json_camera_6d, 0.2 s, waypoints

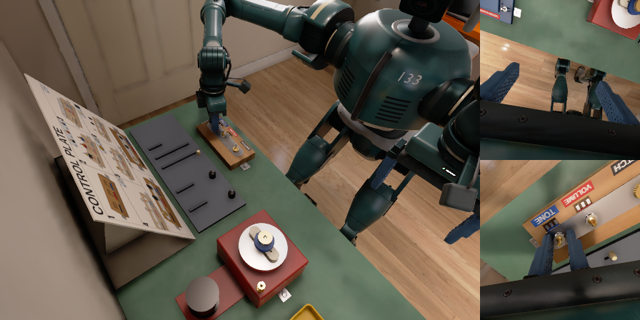R -76 -109 897, -5 62 78, 27 76 -59, 21. L 258 68 452, -5 63 78, -67 -60 44, 110. Base. Camera 678, 5 -63 -78
{"right": {"position": [-0.076, -0.109, 0.897], "rotation": [0.961, -0.181, 0.207, 0.270, 0.760, -0.591], "gripper": 0.021}, "left": {"position": [0.258, 0.068, 0.452], "rotation": [-0.741, 0.501, -0.447, -0.670, -0.598, 0.440], "gripper": 0.110}, "base": [0.000, 0.000, 0.000]}

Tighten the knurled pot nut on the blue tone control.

{"right": {"position": [-0.076, -0.109, 0.897], "rotation": [0.740, -0.504, 0.444, 0.670, 0.602, -0.434], "gripper": 0.021}, "left": {"position": [0.258, 0.068, 0.452], "rotation": [-0.741, 0.501, -0.447, -0.670, -0.598, 0.440], "gripper": 0.110}, "base": [0.000, 0.000, 0.000]}
